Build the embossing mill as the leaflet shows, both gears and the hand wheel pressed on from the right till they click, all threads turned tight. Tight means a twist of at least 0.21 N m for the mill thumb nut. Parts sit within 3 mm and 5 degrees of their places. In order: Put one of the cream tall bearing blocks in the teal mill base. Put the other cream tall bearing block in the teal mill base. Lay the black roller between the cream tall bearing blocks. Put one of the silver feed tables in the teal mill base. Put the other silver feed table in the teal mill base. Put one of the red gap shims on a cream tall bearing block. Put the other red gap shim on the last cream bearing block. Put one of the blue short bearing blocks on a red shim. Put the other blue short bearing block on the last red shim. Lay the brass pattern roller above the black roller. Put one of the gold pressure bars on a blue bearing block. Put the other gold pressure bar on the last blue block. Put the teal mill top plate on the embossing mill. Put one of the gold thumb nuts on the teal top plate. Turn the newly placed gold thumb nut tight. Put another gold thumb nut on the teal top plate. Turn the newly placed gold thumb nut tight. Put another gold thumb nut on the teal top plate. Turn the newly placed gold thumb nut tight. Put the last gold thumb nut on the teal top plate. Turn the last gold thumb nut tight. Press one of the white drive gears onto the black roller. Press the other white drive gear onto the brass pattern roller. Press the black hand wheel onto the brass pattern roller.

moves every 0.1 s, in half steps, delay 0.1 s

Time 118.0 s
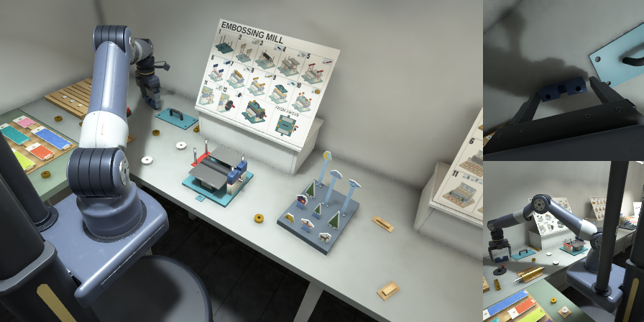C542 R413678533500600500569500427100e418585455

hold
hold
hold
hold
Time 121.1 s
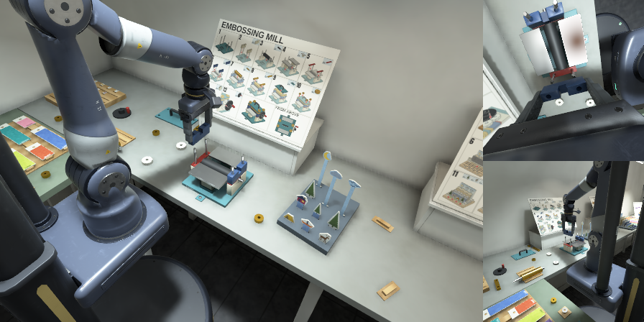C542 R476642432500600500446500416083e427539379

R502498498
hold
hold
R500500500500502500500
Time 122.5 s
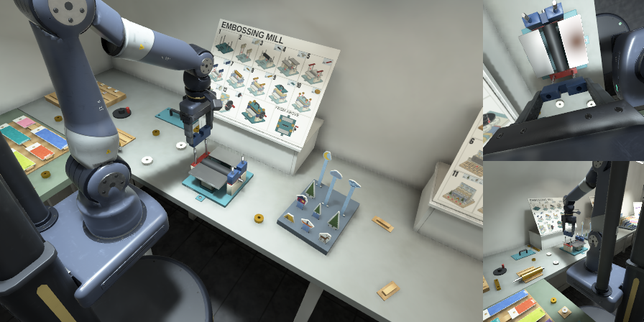C542 R476643432500600500446500416083e428539380

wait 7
R500506500500498498500
R500514500
R500516500
R500514500
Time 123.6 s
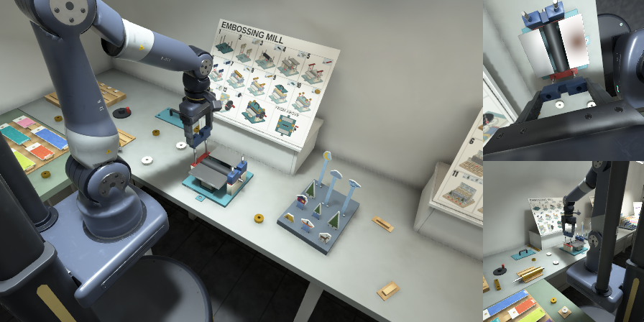C542 R476645432501600500446500416083e428539381

R500514498
R500514498
R500508500
R500502500
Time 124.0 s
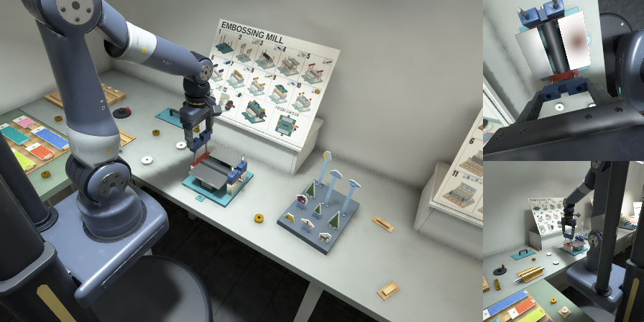C542 R476648432501600500446500416083e429539382

hold
hold
R500510500
R502526500
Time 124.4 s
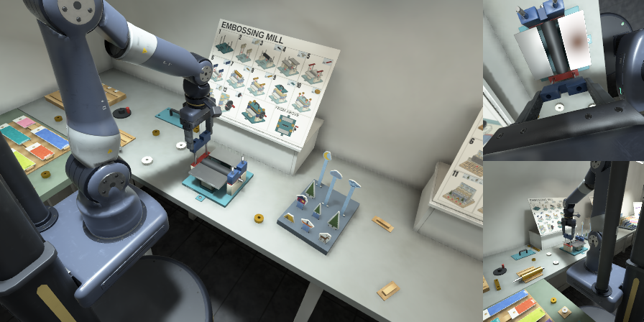C542 R476649432501600500446500416083e430539382

R502544500
R500556498
R500548498500502500500
R500532498
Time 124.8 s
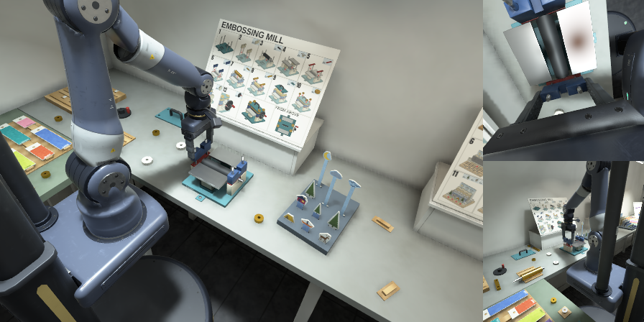C542 R476659432501600500446500416083e434540388

R500516500500500500500
R500504500500500500510
hold
hold
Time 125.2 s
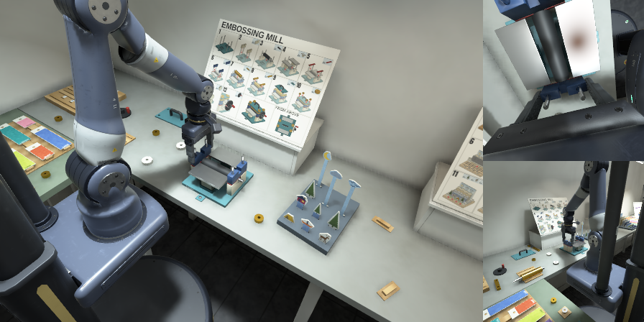C542 R476662432500600500446500416088e437541391

hold
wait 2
R500484498
R500464498
R498442500
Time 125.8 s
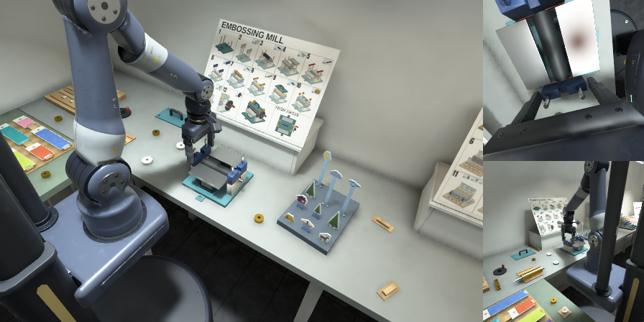C542 R476661432501600500446500416093e436541390

R491430502
R463440512
R429460524500500502460
R399482534500500502460
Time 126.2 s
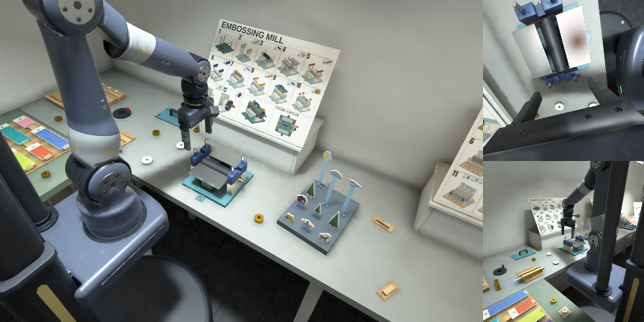C542 R473648434501600500446500416093e428539381

R381500542500500500460
R376512543500500500467
R376518543
R376522543
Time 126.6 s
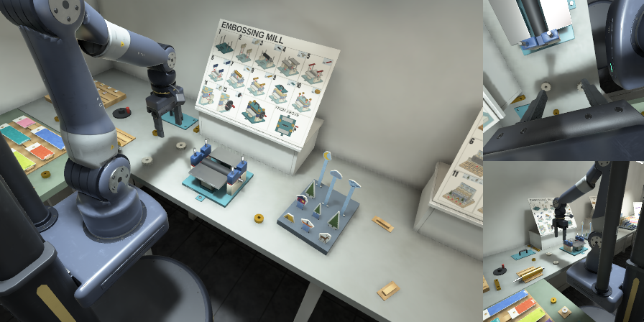C542 R448647442502600499446500416065e424539378

R374526543
R376528545501500504500
R376530543
R376534543
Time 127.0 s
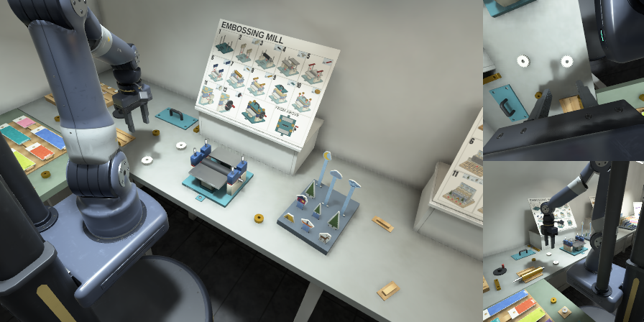C542 R421652452501600499446500416050e423539386

R378538544
R391542540
R405544533
R438540522
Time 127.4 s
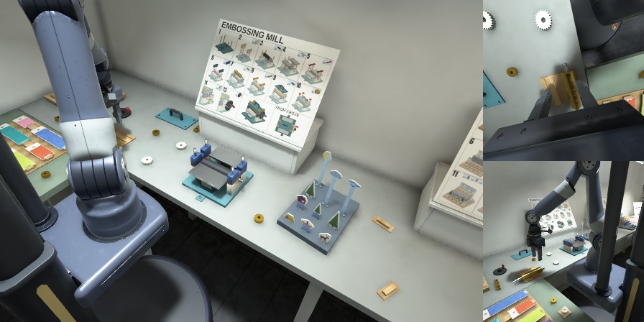C542 R395660461501600499446500416050e414543402

R469532510
R489520504
hold
hold
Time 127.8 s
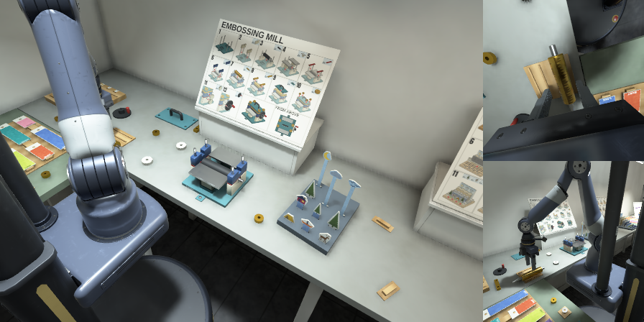C542 R386667464500600500446500416050e409546410

hold
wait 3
R500504498
R500512498
R500524498
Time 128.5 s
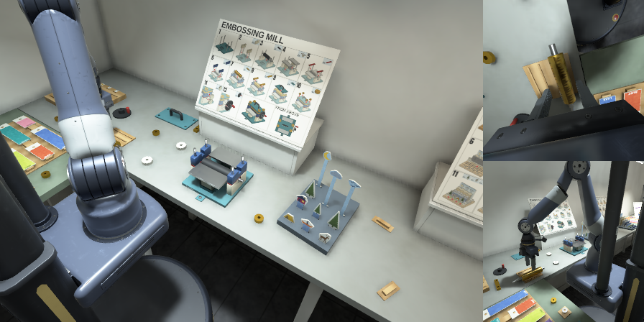C542 R386667464500600500446500416050e409547410

R502534498500500498500
R502538500
R502536500
R502528498
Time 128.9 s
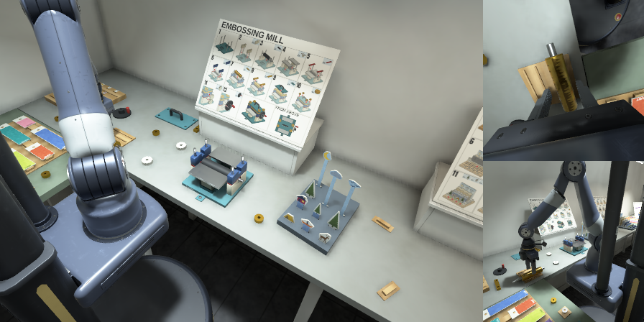C542 R386674464501600500446500416050e406549415

R500516498
R500506498
hold
hold
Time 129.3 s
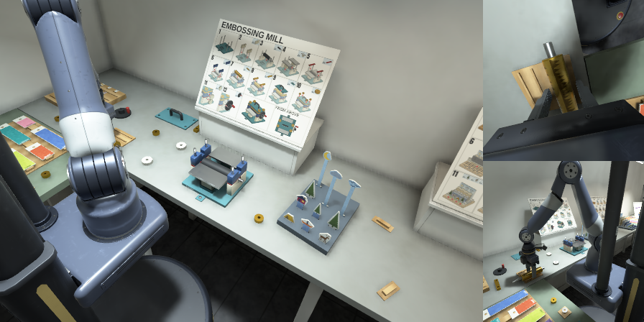C542 R386678464501600500446500416050e405551418

R500500500500500500473
hold
hold
R502498498
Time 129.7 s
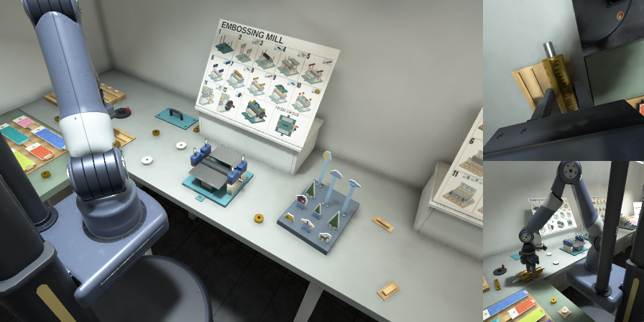C542 R386679464501600500446500416038e405551418

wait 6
R502498498
hold
hold
R502482498500498500500
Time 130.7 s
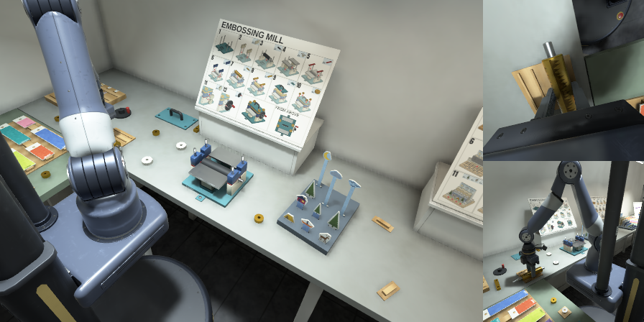C542 R386679464501600500446500416034e405551418

R507464495500492500500
R527440489500476500500
R550424478500456500500
R577424467500438502500
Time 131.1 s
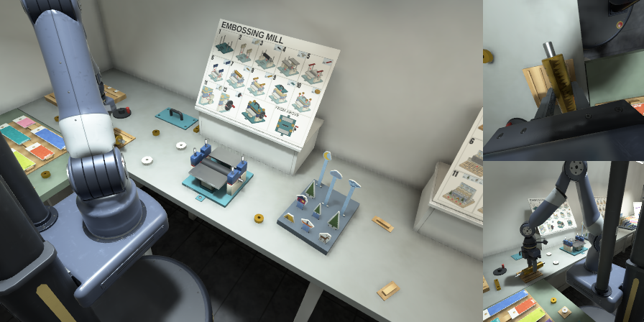C542 R390669463501600500457500410034e408548412

R594438461500426500500
R599452460500420500500
R597462459500416500500
R592470462500418498500
